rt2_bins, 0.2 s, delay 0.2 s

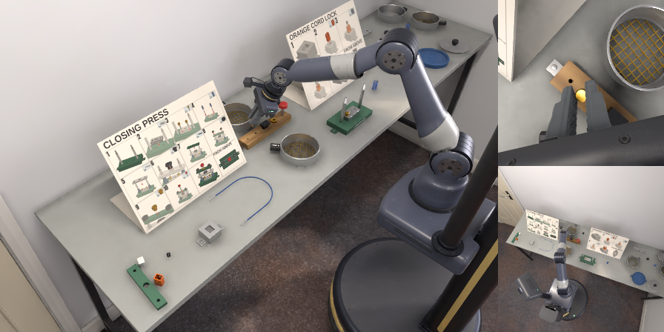R 644 235 111, 39 21 -90, 81 -54 22, 13. Base. Camera -168 1090 1060, 49 -51 -71, -72 -70 0

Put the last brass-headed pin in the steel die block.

0 127 124 129 117 122 153 236 128 128 128
